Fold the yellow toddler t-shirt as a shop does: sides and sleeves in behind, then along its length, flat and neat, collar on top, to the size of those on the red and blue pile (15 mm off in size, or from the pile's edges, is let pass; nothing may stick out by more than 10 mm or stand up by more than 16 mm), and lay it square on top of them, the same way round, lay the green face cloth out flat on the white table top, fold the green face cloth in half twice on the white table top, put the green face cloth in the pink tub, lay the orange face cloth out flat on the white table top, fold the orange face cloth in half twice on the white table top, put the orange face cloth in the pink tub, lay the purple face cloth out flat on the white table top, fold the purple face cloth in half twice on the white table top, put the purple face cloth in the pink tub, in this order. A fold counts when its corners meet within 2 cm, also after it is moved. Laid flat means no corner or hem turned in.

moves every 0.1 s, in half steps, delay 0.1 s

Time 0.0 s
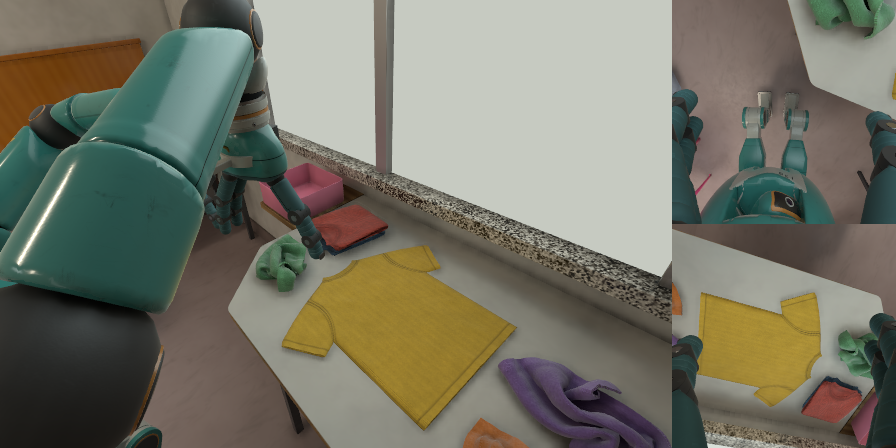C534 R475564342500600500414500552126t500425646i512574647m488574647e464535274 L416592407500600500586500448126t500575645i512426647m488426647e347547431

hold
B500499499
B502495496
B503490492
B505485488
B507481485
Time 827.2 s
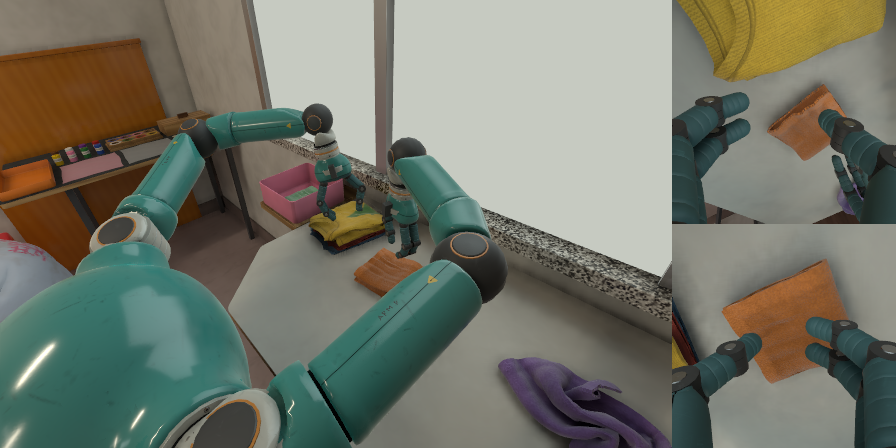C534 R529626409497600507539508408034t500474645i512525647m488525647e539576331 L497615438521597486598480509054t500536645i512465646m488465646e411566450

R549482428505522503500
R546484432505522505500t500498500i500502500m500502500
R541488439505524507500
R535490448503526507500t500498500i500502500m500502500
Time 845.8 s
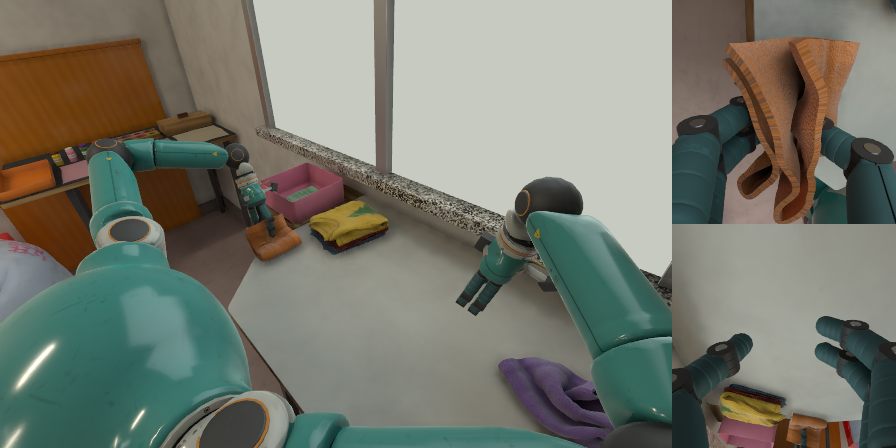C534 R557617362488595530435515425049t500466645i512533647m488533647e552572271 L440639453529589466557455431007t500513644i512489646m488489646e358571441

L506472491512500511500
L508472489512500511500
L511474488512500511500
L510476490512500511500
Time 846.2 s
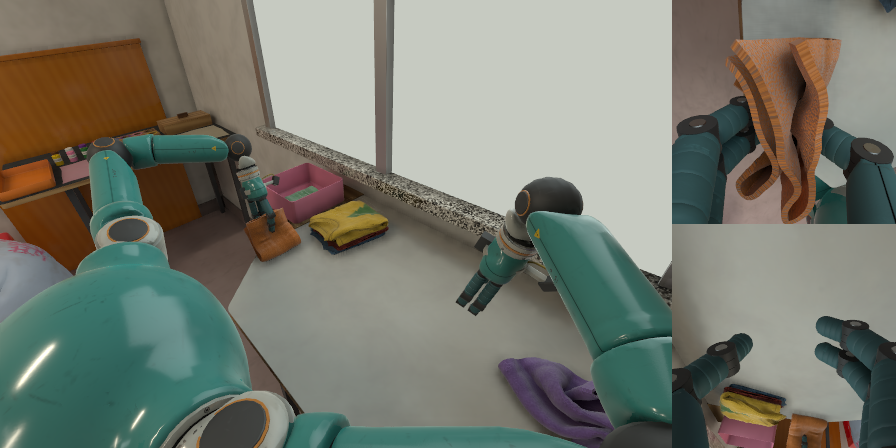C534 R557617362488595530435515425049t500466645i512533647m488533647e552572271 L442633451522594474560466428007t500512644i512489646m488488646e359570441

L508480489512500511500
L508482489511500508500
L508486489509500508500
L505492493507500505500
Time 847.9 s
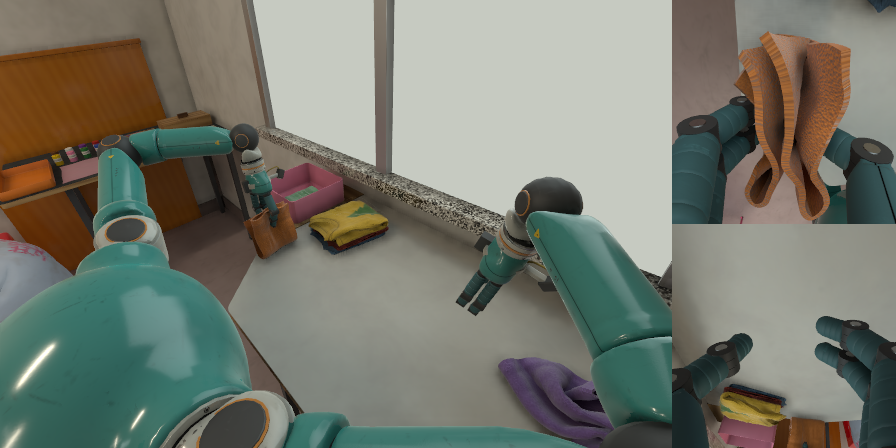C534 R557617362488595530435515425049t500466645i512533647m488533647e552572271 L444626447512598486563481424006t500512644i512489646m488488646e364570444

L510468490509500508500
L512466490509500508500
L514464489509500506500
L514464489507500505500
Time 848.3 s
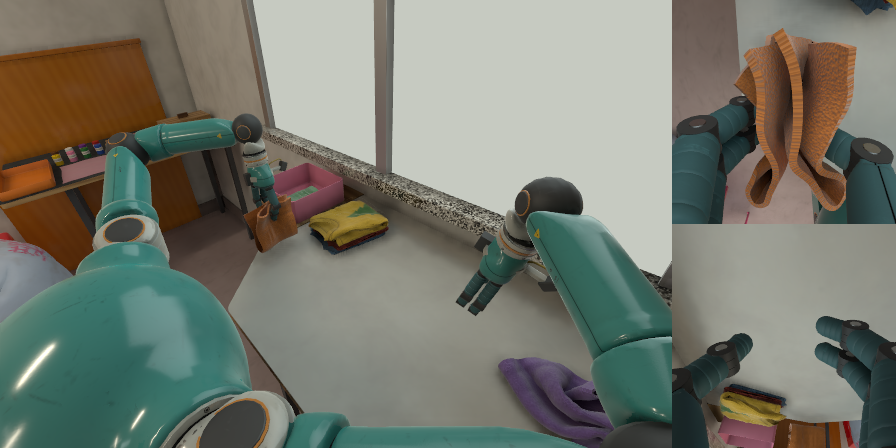C534 R557617362488595530435515425049t500466645i512533647m488533647e552572271 L447620446507599492563489423006t500512644i512489646m488488646e369569446

L516464489505500505500
L518464489503500505500
L518464489504500503500
L518464489504500503500e528484503
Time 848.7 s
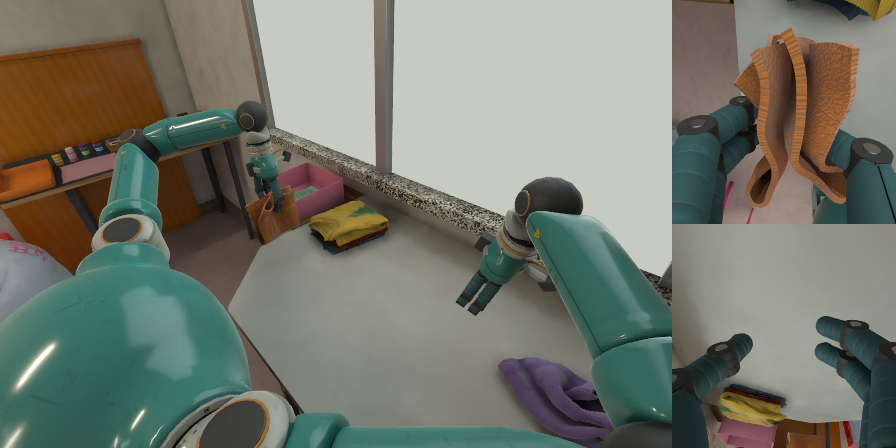C534 R557617362488595530436515425049t500466645i512533647m488533647e552572271 L450612443503600496564495423006t500512644i512488646m488488646e376568448

L518466491504500503500
L520468492504500503500
L520472492
L518474493502500502500
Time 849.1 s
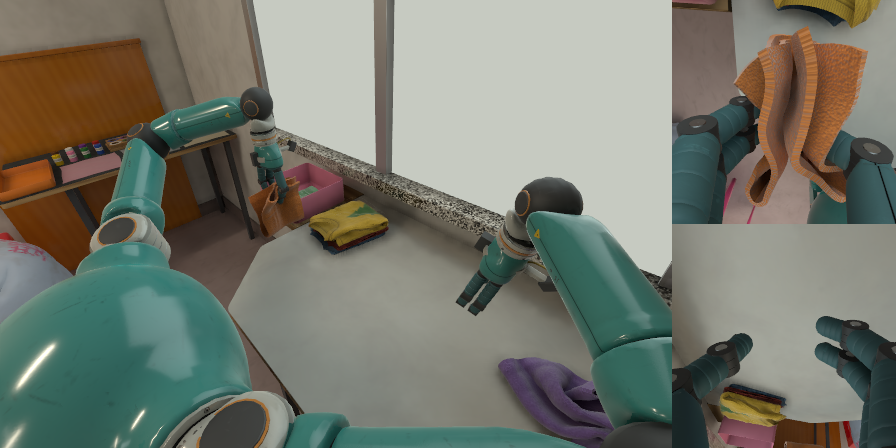C534 R557617362488595530435515425049t500466645i512533647m488533647e552573271 L454604442501600498564498423006t500512644i512488646m488488646e382565449

L515478495
L513482494502500502500
L507490497502500500500
hold
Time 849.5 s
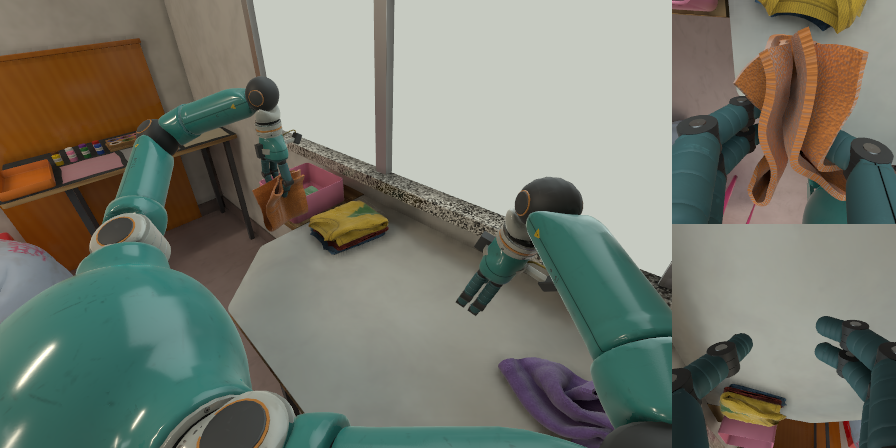C534 R557617362488595530436515425049t500466645i512533647m488533647e552573271 L458599440500600499564500423006t500512644i512488646m488488646e388563450

L500500500
hold
hold
hold
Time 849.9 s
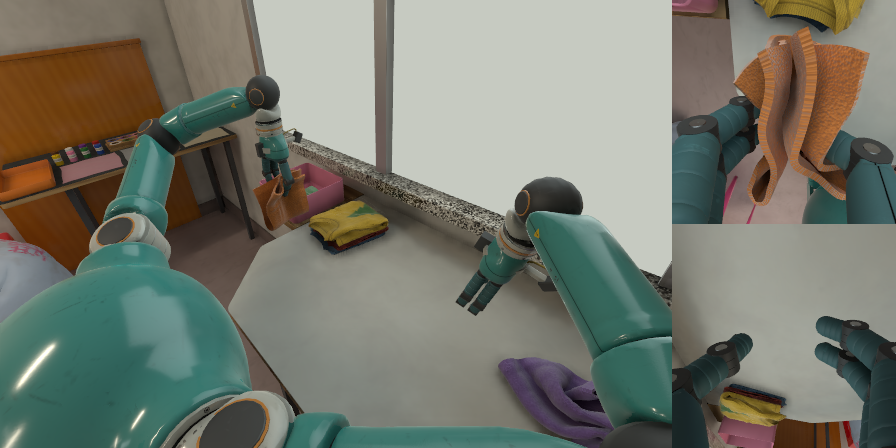C534 R557617362488595530436515425049t500466645i512533647m488533647e552573271 L458599440500600500564500423006t500512644i512488646m488488646e388563450

hold
hold
hold
hold
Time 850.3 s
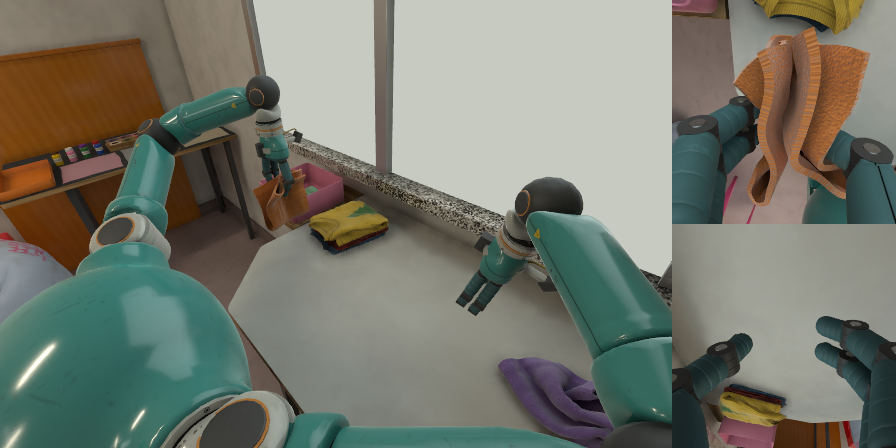C534 R557617362488595530435515425049t500466645i512533647m488533647e552573271 L458599440500600500564500423006t500512644i512488646m488488646e388563450

hold
hold
hold
hold
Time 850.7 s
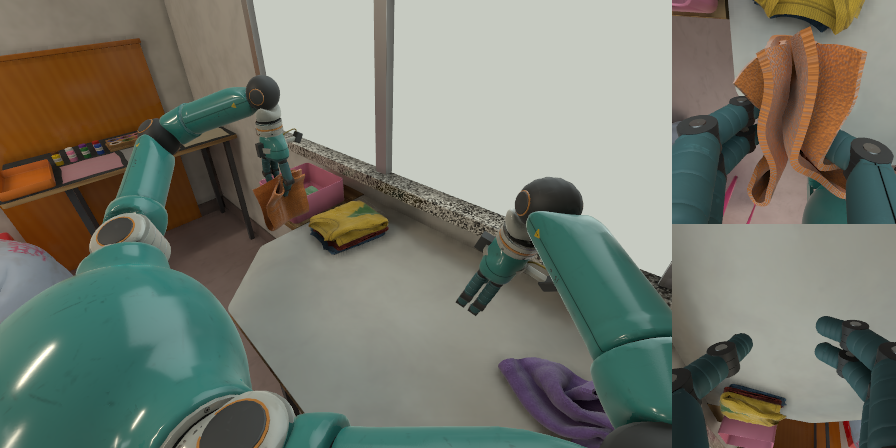C534 R557617362488595530435515425049t500466645i512533647m488533647e552573271 L458599440500600500564500423006t500512644i512488646m488488646e388563450

hold
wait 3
B500501500
B500504500
B500510500
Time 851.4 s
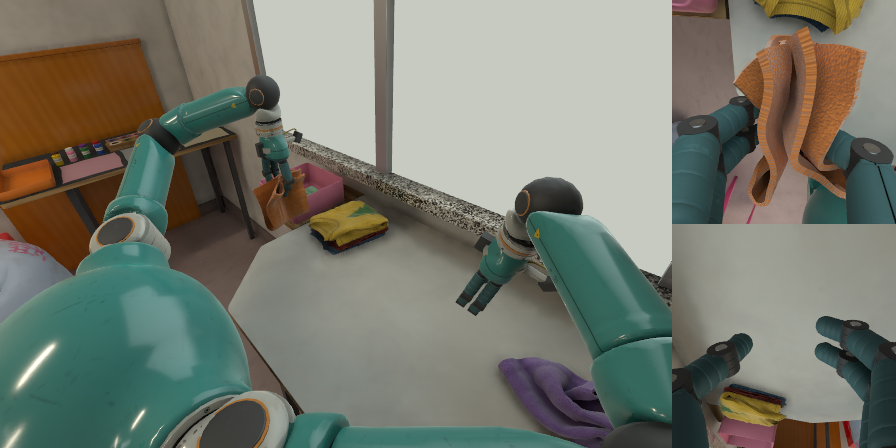C534 R557617362488595530435515425049t500466645i512533647m488533647e552573271 L458599440500600500564500423006t500512644i512488646m488488646e388563450

B500516500
B500522500
B500526500
B500529500
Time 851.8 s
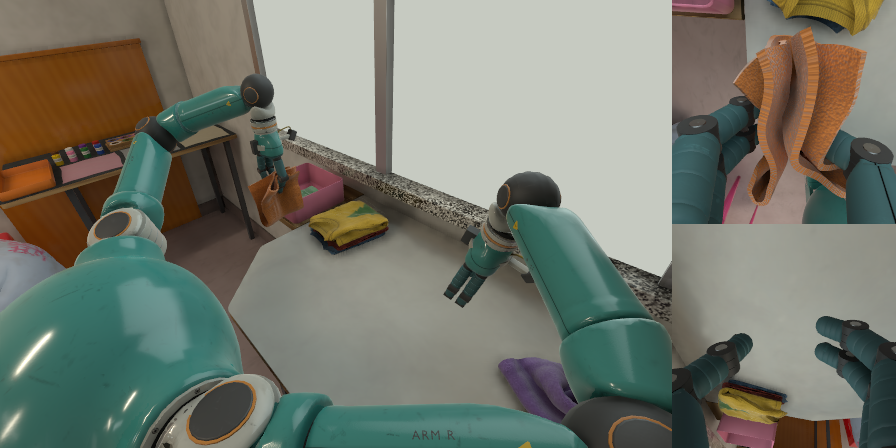C534 R552617368488595530435515425049t500466645i512533647m488533647e548573276 L453599446500600500564500423006t500512644i512488646m488488646e384563455

B500532500
B500535500
B500536501
B500535501
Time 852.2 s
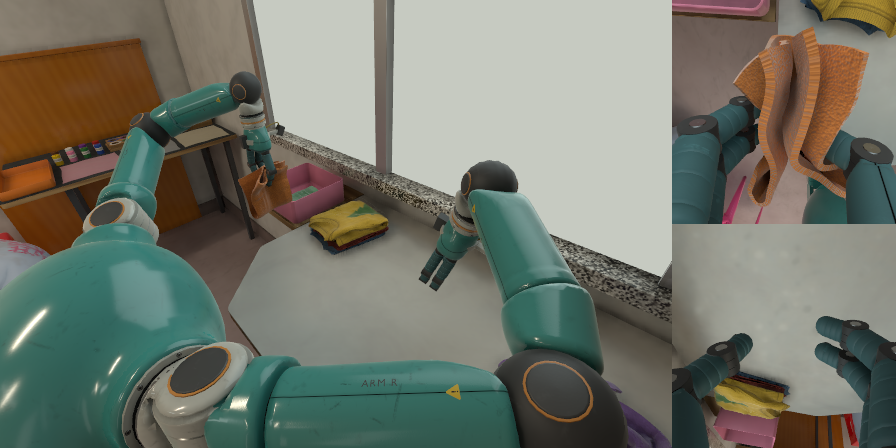C534 R542617379488595530436515425049t500466645i512533647m488533647e539573286 L444599457500600500564500423006t500512644i512488646m488488646e375563465

B500533500
B500531500
B500528500
B500525500
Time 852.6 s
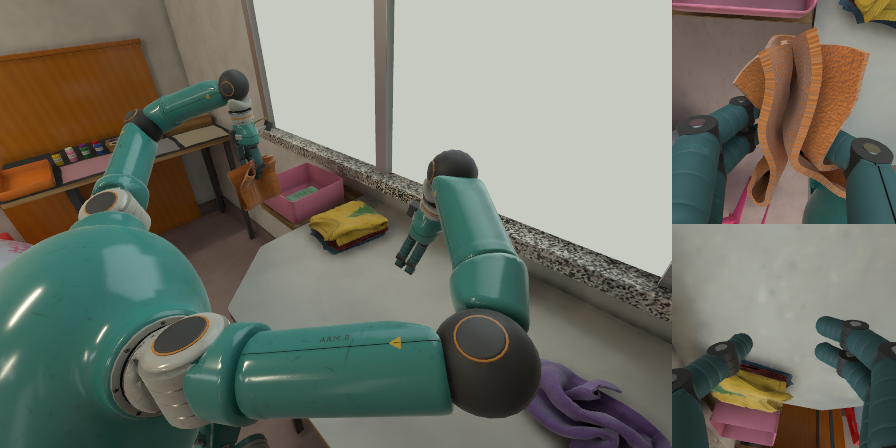C534 R533617390488595530436515425049t500466645i512533647m488533647e529573298 L434599468500600500564500423006t500512644i512488646m488488646e365563477

B500520500
B500514500
B500509500
hold
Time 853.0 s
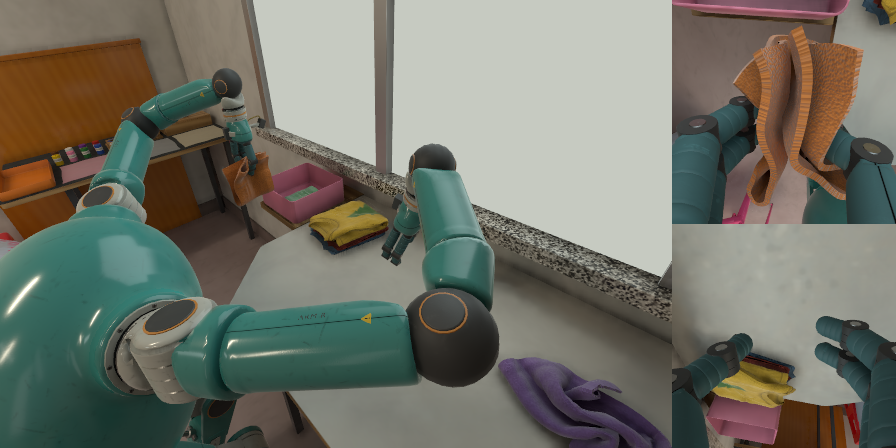C534 R528616396488595529436515425049t500466645i512533647m488533647e524573305 L429599475500600500564500423006t500512644i512488646m488488646e360563484

hold
hold
hold
hold
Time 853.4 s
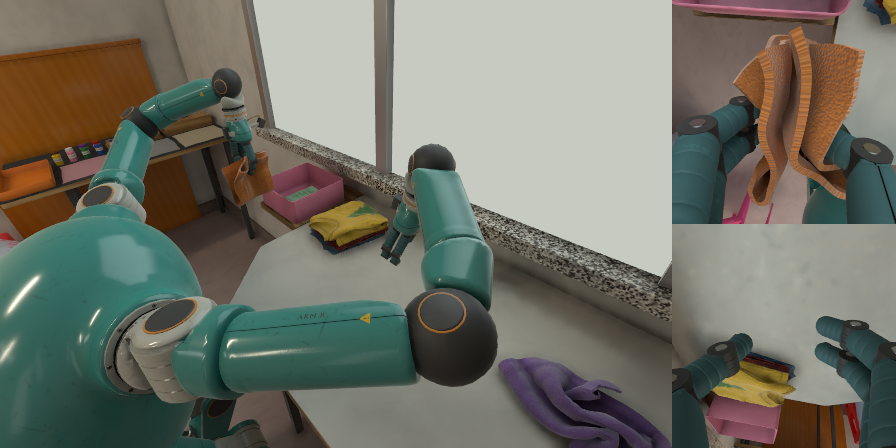C534 R528617396488595530436515425049t500466645i512533647m488533647e523573306 L429599475500600500564500423006t500512644i512488646m488488646e359563484

hold
hold
hold
hold
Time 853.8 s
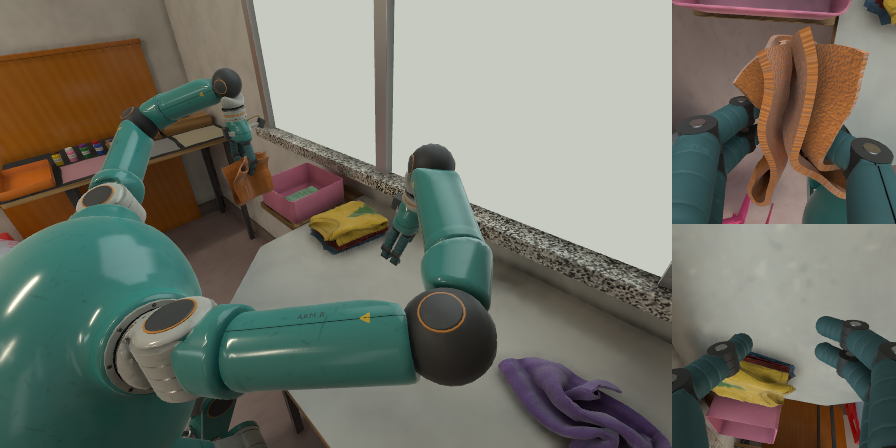C534 R528617396488595530436515425049t500466645i512533647m488533647e523573306 L429599475500600500564500423006t500512644i512488646m488488646e359563484

hold
hold
hold
hold
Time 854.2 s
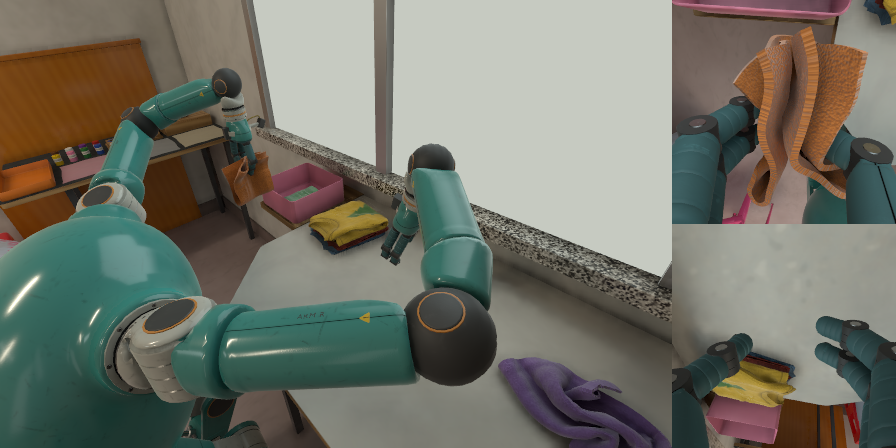C534 R528617396488595530436515425049t500466645i512533647m488533647e523573306 L429599475500600500564500423006t500512644i512488646m488488646e359563484

hold
hold
hold
hold
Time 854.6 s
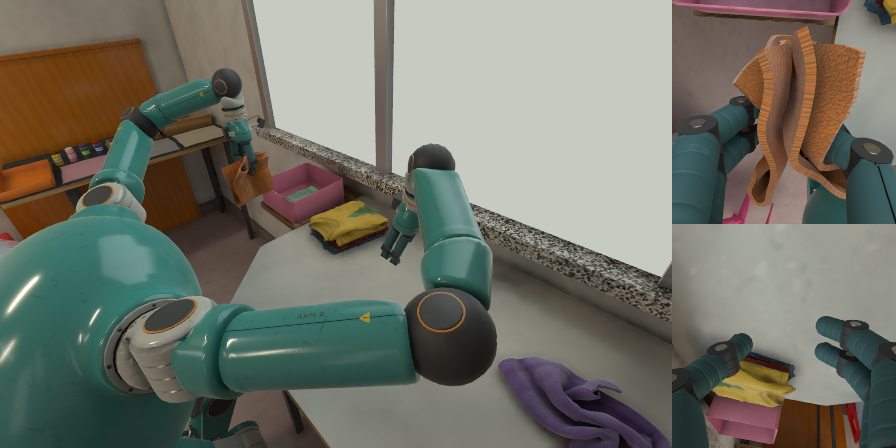C534 R528617396488595530436515425049t500466645i512533647m488533647e523573306 L429599475500600500564500423006t500512644i512488646m488488646e359563484

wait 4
L509498506
L516494513
L521494516
L525494517
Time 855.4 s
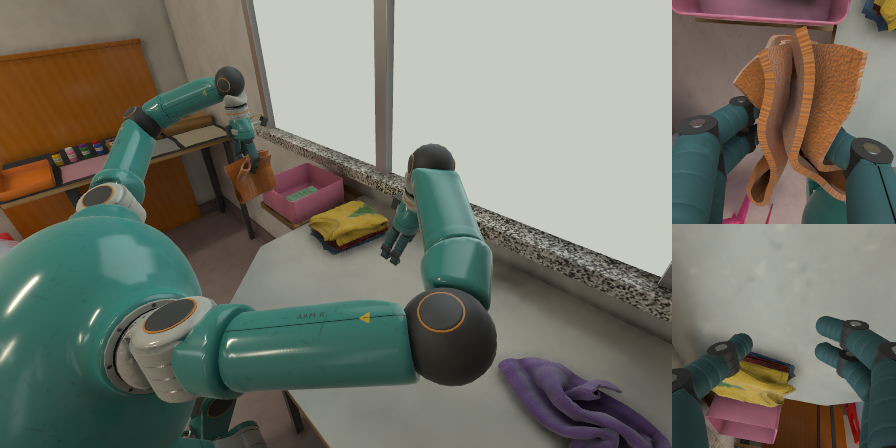C534 R528617396488595530436515425049t500466645i512533647m488533647e523573306 L431598477500600500564500423006t500512644i512488646m488488646e361563485

L529492520
L530492522
L532494523
L534498523
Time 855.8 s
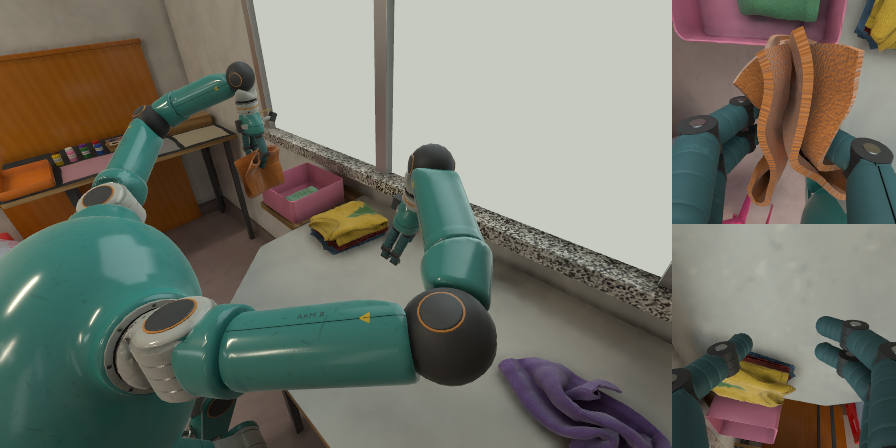C534 R528617396488595530436515425049t500466645i512533647m488533647e523573306 L437597481500600500564500423006t500512644i512488646m488488646e367563485

L538498524
L540498526
L544500527
L546500525
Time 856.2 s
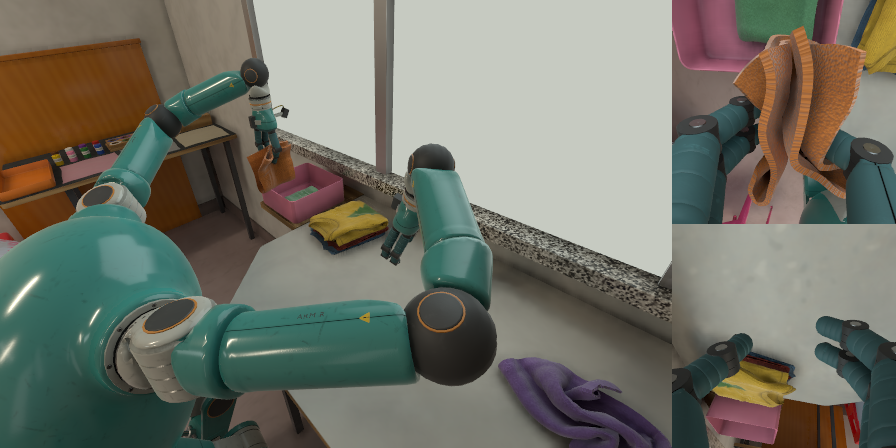C534 R528617396488595530436515425049t500466645i512533647m488533647e523573306 L446596487500600500564500423006t500512644i512488646m488488646e375563485

L546500523e542496492
L546500523e547490489
L546500523
L544500523
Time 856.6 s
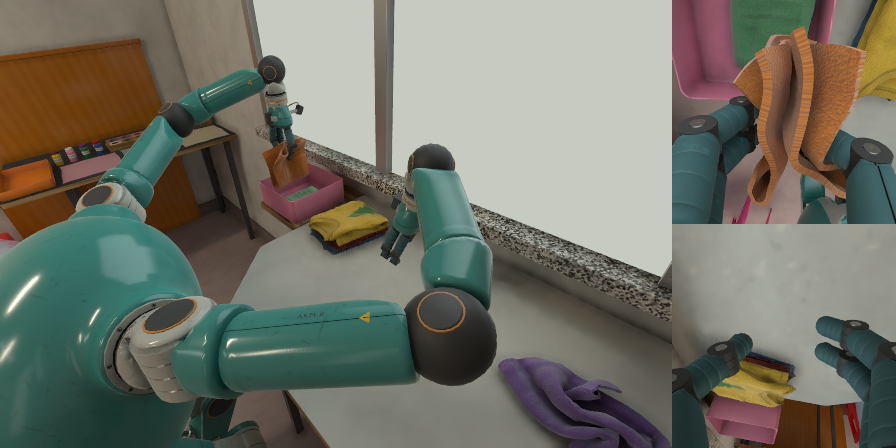C534 R528617396488595530436515425049t500466645i512533647m488533647e523572306 L456597493500600500564500423006t500512644i512488646m488488646e385563484

L541500520e542488484
L539504518e538488483
L537514518e537502487
L535528517e535512491
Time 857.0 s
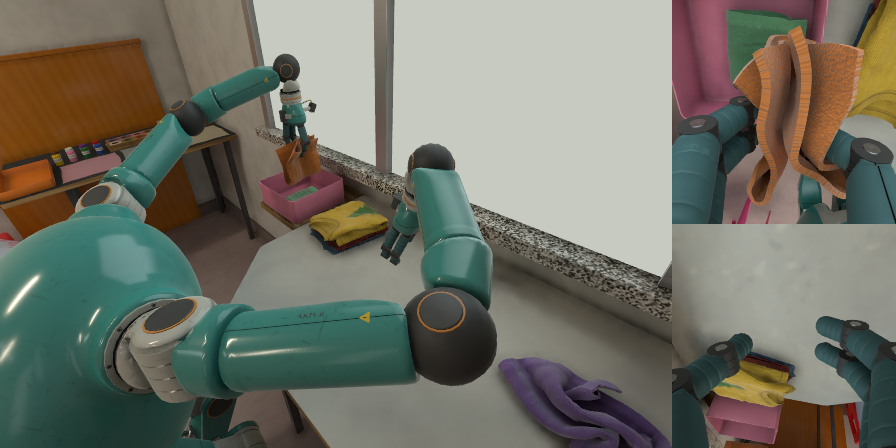C534 R528616396488595530436515425049t500466645i512533647m488533647e523572306 L465597497500600500564500423006t500512644i512488646m488488646e395561480

L530536514e530514494
L523538509
L514538503500500498500
L506536499498500498500
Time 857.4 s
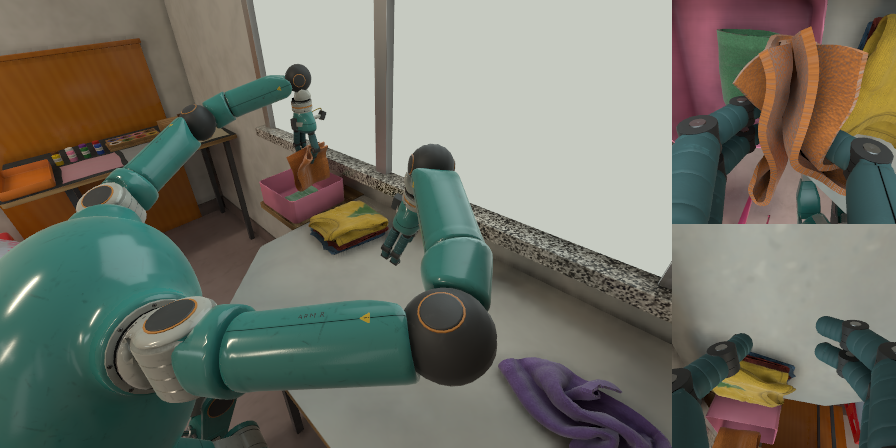C534 R528617396488595530436515425049t500466645i512533647m488533647e523573306 L471605500500600500564500423006t500512644i512488646m488488646e402564479

L502534498496500497500
L502532498
L500530498498500498500
L500526498498500498500
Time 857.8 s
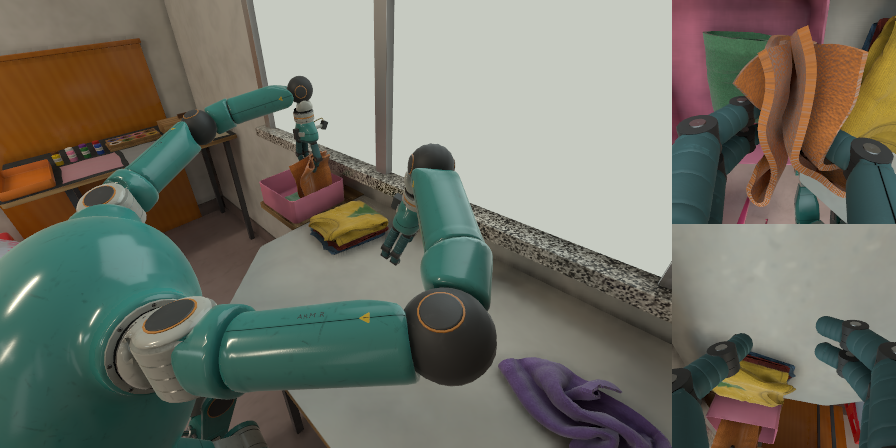C534 R528616396488595530436515425049t500466645i512533647m488533647e523573306 L472612499502600498564498423006t500512644i512488646m488488646e401568480

L500514500
hold
hold
hold
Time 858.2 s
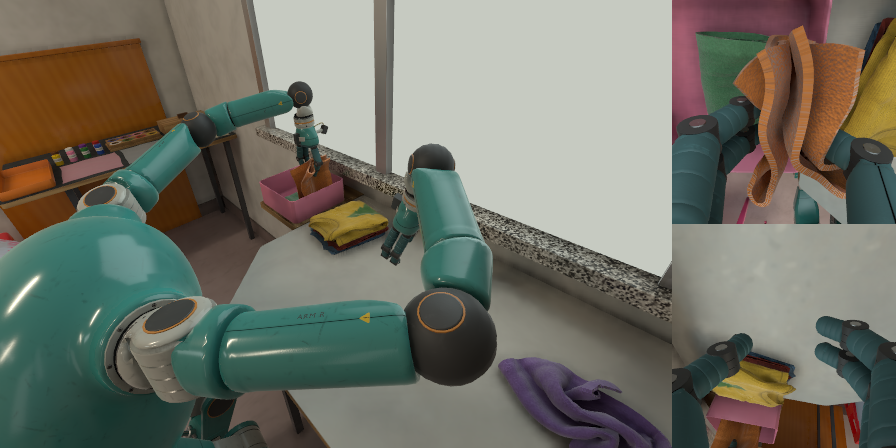C534 R528617396488595530436515425049t500466645i512533647m488533647e523573306 L472615499503600498564496423006t500512644i512488646m488488646e400569481

L500500500
hold
L500502500498500500500
L498508502
L495512505496500497500
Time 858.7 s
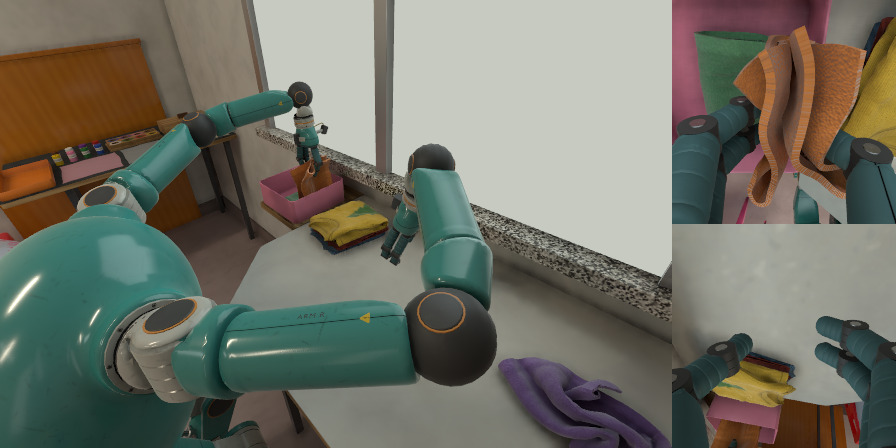C534 R528617396488595530436515425049t500466645i512533647m488533647e523573306 L472616499503600497564496423006t500512644i512488646m488488646e400570481

L495516507496500497500
L495518507496500497500
L495518507495500495500
L493518507495500495500
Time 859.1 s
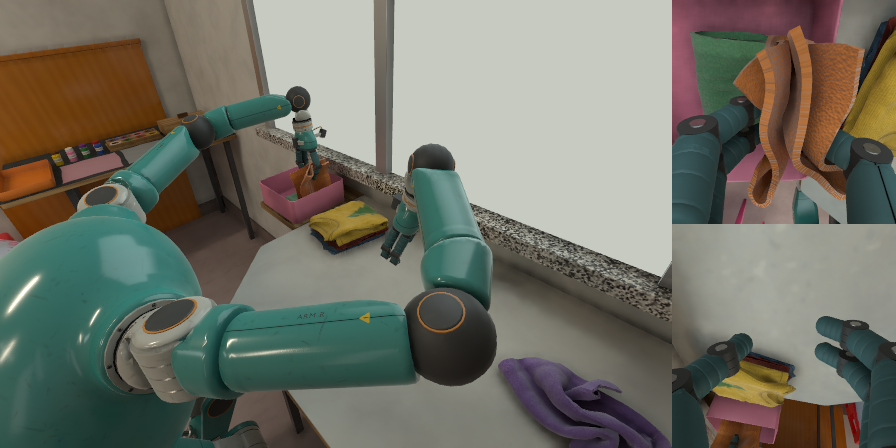C534 R528617396488595530436515425049t500466645i512533647m488533647e523573306 L470619501505600494564492423006t500512644i512488646m488488646e398572483

L490520508493500495500
L492522511493500495500
L489522512491500494500
L489522514491500492500
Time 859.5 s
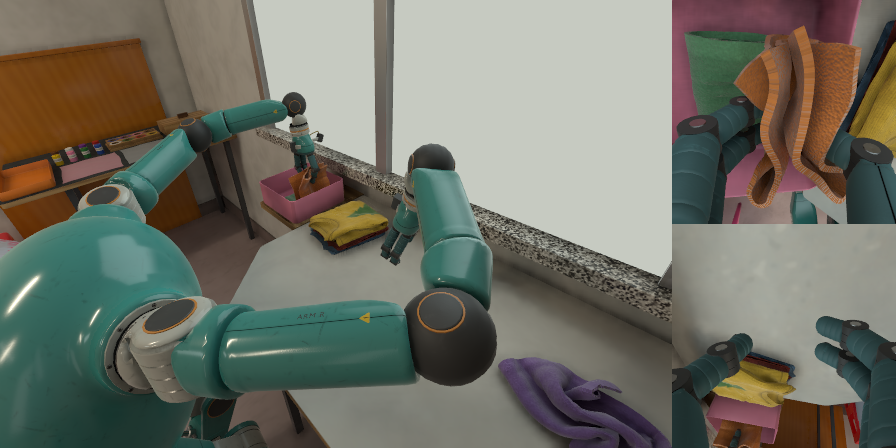C534 R528617396488595530436515425049t500466645i512533647m488533647e523573306 L469624503509599489563486424006t500512644i512489646m488488646e394574485

L489522514491500492500
L487522514489500492500
L487518516489498492500
L487516516489498492500
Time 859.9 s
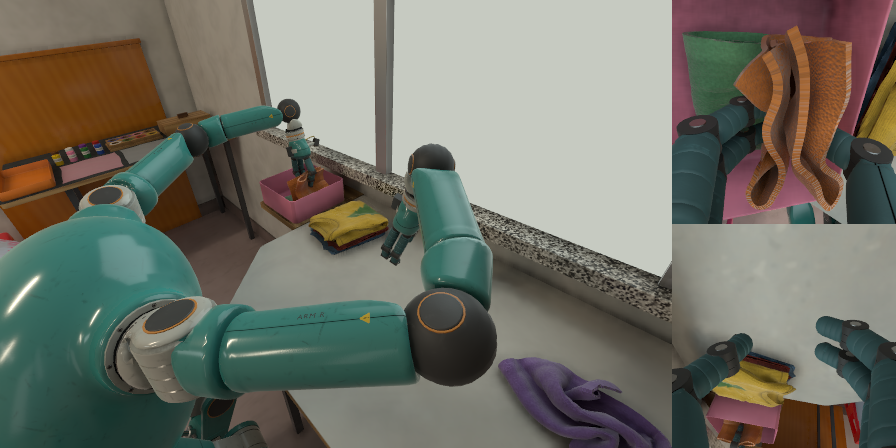C534 R528617396488595530436515425049t500466645i512533647m488533647e523573306 L466628505515597482562476425006t500512644i512489646m488488646e390578486

L489516514489500492500
L489514514490500490500
L489514512489500492500
L489512512489500492500
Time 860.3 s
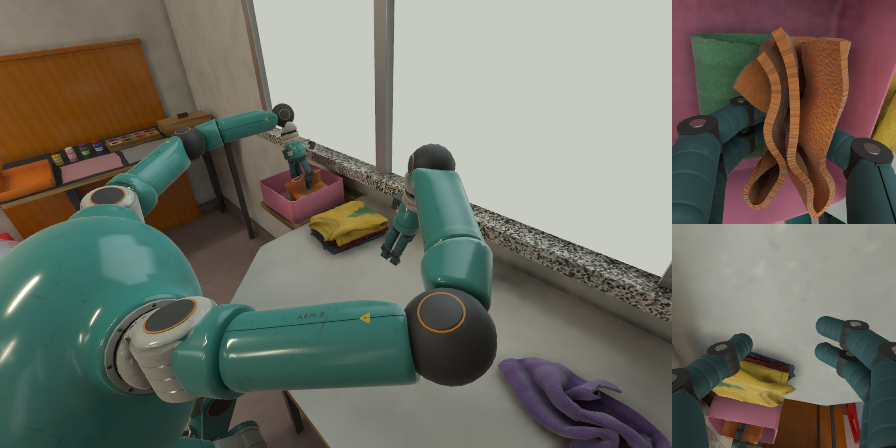C534 R528617396488595530436515425049t500466645i512533647m488533647e523573306 L463631508522594474560466428006t500512645i512489646m488489646e386581488

L489510512489500492500
L489510512491500492500
L492510511491500492500
L492510511491500494500
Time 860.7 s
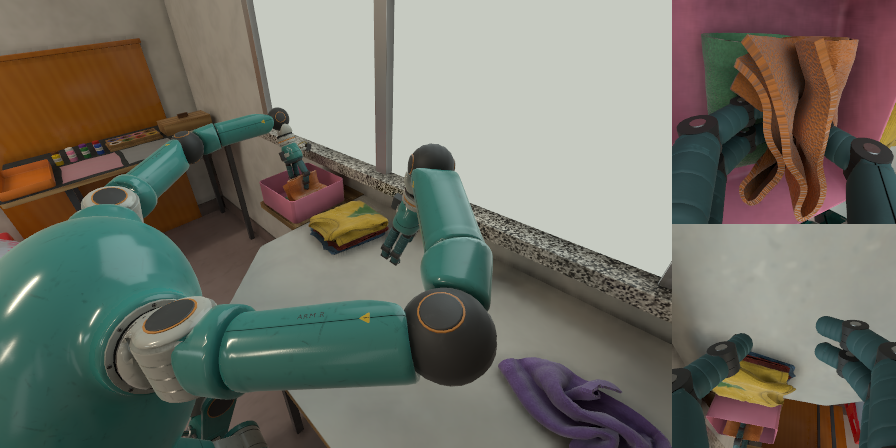C534 R528617396488595530436515425049t500466645i512533647m488533647e523573306 L461634511527591468558458430006t500513645i512489646m488489646e384584488

L492508509493500495500
L495506507493500495500
L495504507493500495500
L495504505
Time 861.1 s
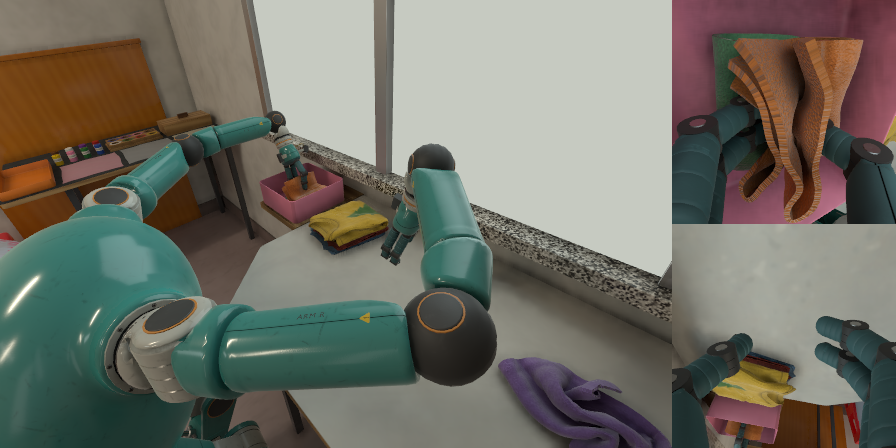C534 R528617396488595530436515425049t500466645i512533647m488533647e523573306 L460635512531587462556451433006t500513645i512489646m488489646e383586489

hold
hold
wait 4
L500498502511500508500t500491497i500506498m500507498
L500496502521500518500t500497498i500501499m500501499
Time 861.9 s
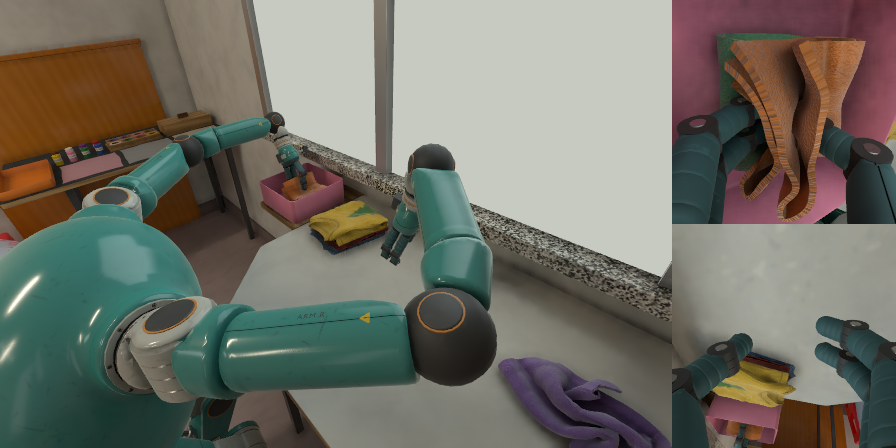C534 R528617396488595530436515425049t500466645i512533647m488533647e523573306 L459636513532587462555450433006t500513645i512489646m488489646e383587489

L500496502521500516500t500504500i500496500m500496500
L497498504516500511500t500506501i500495501m500495501
L497500505512500511500t500509501i500492501m500492500
L497500504511500508500t500507501i500493501m500493500
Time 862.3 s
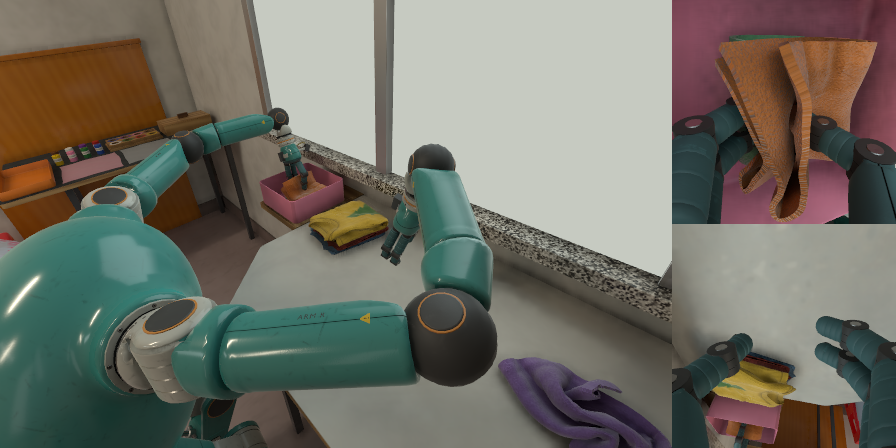C534 R528617396488595530436515425049t500466645i512533647m488533647e523573306 L459635514522594474560466428014t500516645i512485646m488485647e384584488

L498500502509500508500t500508500i500493500m500494500
L497500504509500508500t500503500i500496500
L497500504507500505500t500503500i500497500m500497500
L497498504507500505500t500503500i500496500m500496500e504486499
